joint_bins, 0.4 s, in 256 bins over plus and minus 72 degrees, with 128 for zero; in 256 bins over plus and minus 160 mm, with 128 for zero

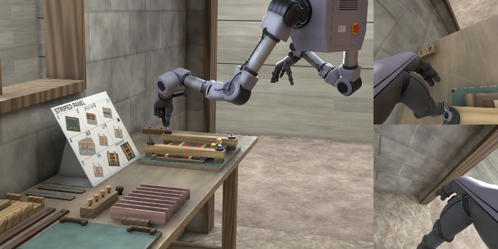R joints 6 20 122 17 -90 10, 481 -338 237, 0 0 -100, 100 0 0, 96, tips 15 -12 123, 26 105 124, 5 106 125, -16 106 122, -40 102 103. L joints 18 19 83 40 -71 -36, 558 352 99, -1 0 -100, -85 53 1, 41, tips 9 -17 124, 23 -73 126, 5 -73 125, -11 -40 66, -27 -38 60. Torso joints 582. Base. Camera -1305 1921 597, 73 -66 -20, -67 -74 1

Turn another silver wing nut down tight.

128 127 128 127 128 128 255 128 128 128 128 128 128 128 128 128 128 128 128 128 128 128 117 132 140 124 133 145 92 132 126 128 128 128 128 128 128 128 128 128 128 128 128 128 128 128 128 128
